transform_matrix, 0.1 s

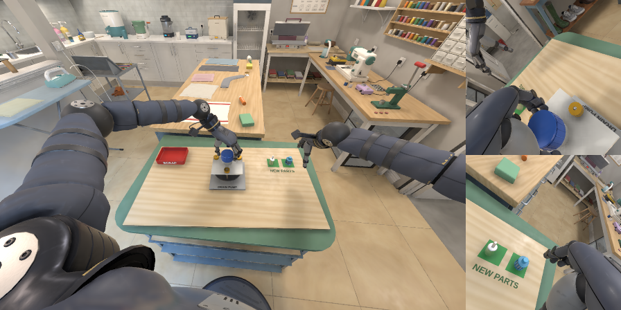R 670 -72 168, 0 -1 -100, 97 24 0, 96, tips 15 -12 123, 21 106 124, 4 106 125, -13 107 122, -28 104 102. L 552 232 160, 0 1 -100, -9 100 1, 59, tips 15 -9 124, 24 -84 125, 6 -84 125, -10 -40 66, -22 -39 60. Base. Head 22 46. Camera 124 31 647, 65 26 -72, 38 -93 0
right matrix: -0.244 0.970 0.003 0.670 0.970 0.244 -0.005 -0.072 -0.006 0.001 -1.000 0.168; gripper: 0.096; thumb: 0.015 -0.012 0.123; index: 0.021 0.106 0.124; middle: 0.004 0.106 0.125; ring: -0.013 0.107 0.122; little: -0.028 0.104 0.102
left matrix: -0.996 -0.092 -0.002 0.552 -0.092 0.996 0.006 0.232 0.001 0.006 -1.000 0.160; gripper: 0.059; thumb: 0.015 -0.009 0.124; index: 0.024 -0.084 0.125; middle: 0.006 -0.084 0.125; ring: -0.010 -0.040 0.066; little: -0.022 -0.039 0.060
base: 0.000 0.000 0.000
head: 0.385 0.799

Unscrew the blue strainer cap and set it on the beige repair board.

right matrix: -0.244 0.970 0.002 0.671 0.970 0.244 -0.005 -0.072 -0.005 0.000 -1.000 0.168
left matrix: -0.932 0.362 0.001 0.553 0.362 0.932 0.006 0.231 0.002 0.006 -1.000 0.160; ring: -0.010 -0.040 0.065; little: -0.021 -0.039 0.060
